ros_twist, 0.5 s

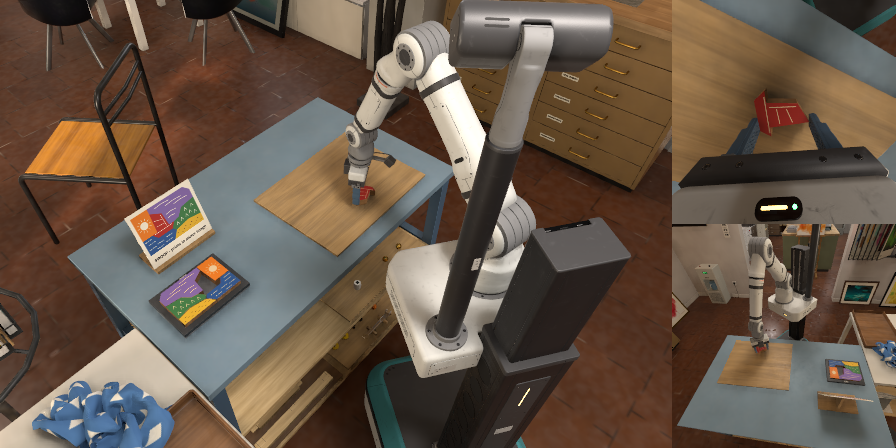R 498 188 43, 0 1 -100, -90 43 0, 70. Base. Camera -584 514 1138, 65 -15 -74, -23 -97 0

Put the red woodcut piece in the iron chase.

twist: {linear: {x: -0.066, y: 0.146, z: 0.079}, angular: {x: 0.00, y: 0.01, z: -0.57}}
gripper: {position: 0.060}
cmd_vel: {linear: {x: 0.000, y: 0.000}, angular: {z: 0.000}}
